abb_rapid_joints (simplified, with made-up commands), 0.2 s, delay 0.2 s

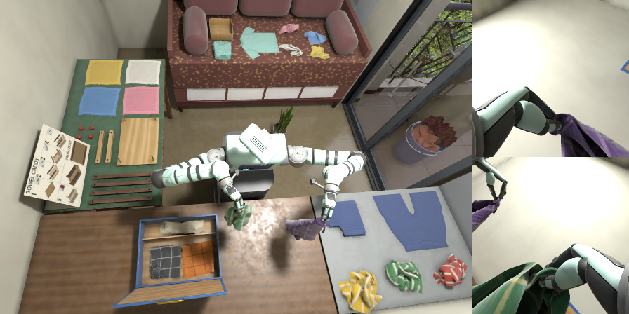R joints 100 88 -26 142 93 -87 95, 419 -137 471, 65 27 -71, 66 26 71, 0, tips 13 30 106, 18 42 105, 3 42 106. L joints 98 99 -37 127 82 -60 75, 498 205 516, 73 -25 -64, -60 21 -77, 0, tips 12 -29 106, 14 -42 105, 2 -40 106. Torso joints 164. Base. Camera 718 -289 1580, -44 13 -89, 10 99 9
T_ROB_R: MoveAbsJ [99.5,88.1,-26.1,142.0,93.2,-87.1,95.3], v10, fine, tool0;
T_ROB_R: g_MoveTo 0.0;
T_ROB_R: Set_thumb [12.9,29.7,105.9];
T_ROB_R: Set_index [18.4,41.7,105.4];
T_ROB_R: Set_middle [2.9,41.8,106.4];
T_ROB_L: MoveAbsJ [98.4,98.5,-36.8,126.9,81.6,-60.4,74.8], v10, fine, tool0;
T_ROB_L: g_MoveTo 0.0;
T_ROB_L: Set_thumb [12.2,-29.4,105.6];
T_ROB_L: Set_index [14.2,-42.0,105.1];
T_ROB_L: Set_middle [2.0,-39.6,105.9];
Set_torso [163.9];
Set_base [0.0,0.0,0.0];

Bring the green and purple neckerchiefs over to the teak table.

T_ROB_R: Set_thumb [14.6,53.1,96.7];
T_ROB_R: Set_index [15.9,27.5,98.7];
T_ROB_R: Set_middle [4.0,33.2,101.8];
T_ROB_L: MoveAbsJ [92.7,100.4,-38.2,119.9,78.8,-51.9,66.7], v200, fine, tool0;
T_ROB_L: Set_thumb [14.7,-51.6,96.8];
T_ROB_L: Set_index [16.0,-30.9,100.7];
T_ROB_L: Set_middle [4.2,-32.3,102.4];
Set_base [0.1,0.0,0.0];
